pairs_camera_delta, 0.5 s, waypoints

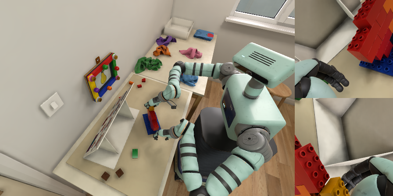R 25 57 927, -15 37 92, -96 15 -22, 26, tips 13 21 104, 17 59 105, 3 60 105. L 84 240 852, -6 65 76, 99 15 -5, 42, tips 13 -12 104, 18 -66 105, 3 -67 105. Base. Camera 868, 6 -65 -76

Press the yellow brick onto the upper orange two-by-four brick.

R: position x=-1 y=+13 z=+14 rotation rx=+0.1 ry=+0.0 rz=+0.0 grip=-15 thumb thumb_x=+2 thumb_y=+19 thumb_z=-6 index index_x=+0 index_y=-13 index_z=-3 middle middle_x=+0 middle_y=-7 middle_z=-2 | L: position x=+0 y=-1 z=+0 grip=+1 thumb thumb_x=+0 thumb_y=+0 thumb_z=+0 index index_x=+1 index_y=-1 index_z=+0 middle middle_x=+1 middle_y=+0 middle_z=+0 | base forward=+0 left=+0 turn_left=+0.0
